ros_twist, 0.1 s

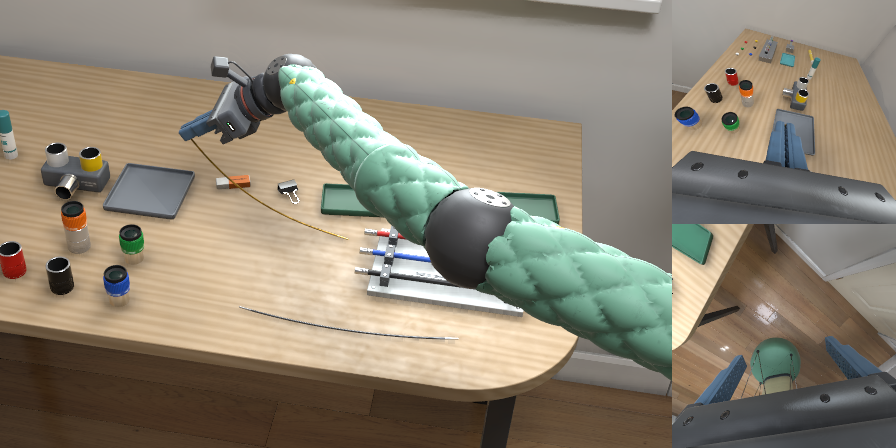R 600 -230 216, 0 0 -100, 0 -100 0, 110. L 1208 411 187, 66 51 -55, 61 -79 0, 2. Camera 26 1165 1140, 57 -52 -64, -66 -75 2

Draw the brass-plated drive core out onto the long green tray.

right_twist: {linear: {x: 0.000, y: -0.001, z: 0.000}, angular: {x: 0.00, y: 0.00, z: 0.00}}
right_gripper: {position: 0.110}
left_twist: {linear: {x: -0.084, y: -0.071, z: 0.166}, angular: {x: -0.37, y: 0.49, z: 0.04}}
left_gripper: {position: 0.000}
